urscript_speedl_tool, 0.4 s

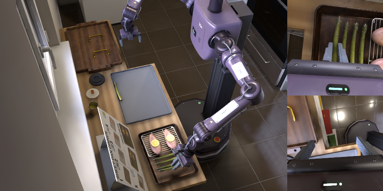R -95 1439 1621, 6 98 17, 97 -9 21, 110. L 145 1545 783, -44 88 -15, -33 0 95, 12. Base. Camera 1592, -1 78 63, 100 1 0

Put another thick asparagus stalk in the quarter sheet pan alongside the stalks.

speedl(in_tool([0.000, 0.000, 0.000, 0.00, 0.00, 0.00]), a=5) # right
rq_move(0) # right
speedl(in_tool([-0.028, 0.000, 0.052, -0.01, 0.00, 0.00]), a=5) # left
rq_move(203) # left
set_base([0.000, 0.000, 0.000])
